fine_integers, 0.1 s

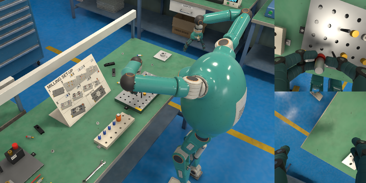R 285 -398 191, 1 1 -100, 78 63 1, 126, tips 0 -75 146, 12 74 147, -12 74 147. L 411 184 114, 0 0 -100, 24 -97 0, 13, tips 0 17 129, 12 -13 131, -12 -13 130. Base. Camera -370 1297 1311, 43 -62 -66, -82 -58 1
28452,-39789,19148,13569,28264,161,12610,0,-7496,14555,1152,7374,14670,-1151,7373,14670,41061,18414,11429,-31157,-3781,10,1266,0,1696,12934,1152,-1310,13099,-1151,-1250,13038,0,0,0

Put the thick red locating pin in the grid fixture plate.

28431,-39787,19098,13576,28274,169,12610,0,-7487,14560,1152,7360,14675,-1151,7360,14675,42502,13408,10829,-31337,-1735,7,0,0,1249,12702,1152,-818,12810,-1151,-845,12825,-8,10,0
